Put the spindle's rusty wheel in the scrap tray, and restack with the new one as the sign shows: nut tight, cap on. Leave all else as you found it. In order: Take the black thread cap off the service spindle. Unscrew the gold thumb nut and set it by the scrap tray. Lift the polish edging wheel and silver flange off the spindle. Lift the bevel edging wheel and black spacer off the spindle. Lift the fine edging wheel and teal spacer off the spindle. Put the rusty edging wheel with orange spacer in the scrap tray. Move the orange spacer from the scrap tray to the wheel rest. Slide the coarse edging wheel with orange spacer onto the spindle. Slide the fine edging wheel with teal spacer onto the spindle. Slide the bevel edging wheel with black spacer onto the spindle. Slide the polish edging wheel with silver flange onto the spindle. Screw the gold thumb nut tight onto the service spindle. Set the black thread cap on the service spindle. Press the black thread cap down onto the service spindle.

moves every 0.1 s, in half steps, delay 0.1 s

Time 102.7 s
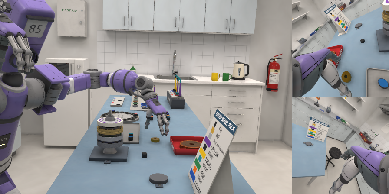C510 R418516448500600500588500452096t515488623i521606624m504606625r487607622e329493437 L516594586500600500434500575096t515512623i523395625m506394625r490460566e436543639

L502516502
L500504500500498498500
hold
L498500500
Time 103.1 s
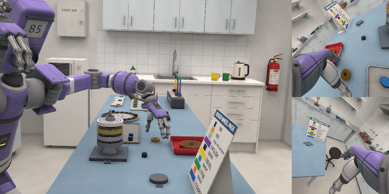C510 R418516448500600500588500452096t515488623i521606624m504606625r487607622e329493437 L516596586500600500433500575096t515512623i523395625m506394625r490460566e436543639

hold
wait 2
L500502500t500491502i500504501m500504500
L500504500t500485502i500510501m500510500
L500506500t500484501i500511500m500512500
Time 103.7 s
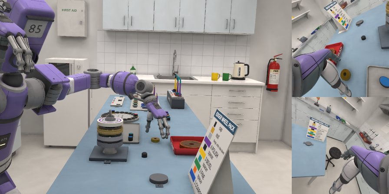C510 R418516448500600500588500452096t515488623i521606624m504606625r487607622e329493437 L516597586500600500433500575090t515505625i523401626m506398625r490460566e436543639

L500506498t500489500m500512500
L500508498t499490500i501507499m500512500
L500510500t499494500i500510500m500512500
L500510500t500493500i500503500m500501500
